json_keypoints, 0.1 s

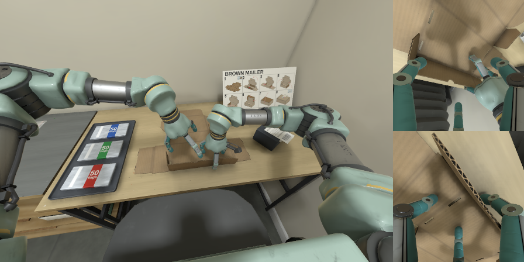R 430 -136 16, 3 0 -100, -35 94 0, 89, tips 0 -53 146, 46 27 147, -44 26 146. L 431 -22 125, 1 -31 -95, 87 -46 15, 133, tips 0 75 146, 64 -37 147, -65 -38 147. Base. Camera 102 -11 533, 69 -9 -71, -13 -99 0
{"right": {"points": [427.4, -136.1, 136.1, 449.7, -186.4, 16.4, 411.3, -84.7, 15.9], "thumb": [0.0, -52.6, 146.5], "index": [46.0, 26.7, 146.6], "middle": [-44.3, 25.9, 146.2]}, "left": {"points": [430.2, 14.6, 239.3, 498.0, -57.5, 136.9, 363.9, 13.2, 113.3], "thumb": [0.0, 74.6, 146.3], "index": [64.5, -37.3, 146.6], "middle": [-64.9, -37.7, 146.8]}, "base": [0.0, 0.0, 0.000]}

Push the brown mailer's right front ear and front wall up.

{"right": {"points": [430.4, -136.6, 124.1, 450.7, -190.5, 4.2, 410.7, -82.9, 4.0], "thumb": [0.0, -51.8, 146.9], "index": [44.8, 26.3, 146.9], "middle": [-57.2, 26.9, 146.2]}, "left": {"points": [431.6, 14.6, 216.1, 498.6, -58.3, 113.7, 365.3, 13.6, 90.1], "thumb": [0.0, 74.7, 146.2], "index": [65.1, -37.0, 146.7], "middle": [-65.0, -38.0, 146.7]}, "base": [0.1, -0.1, 0.000]}
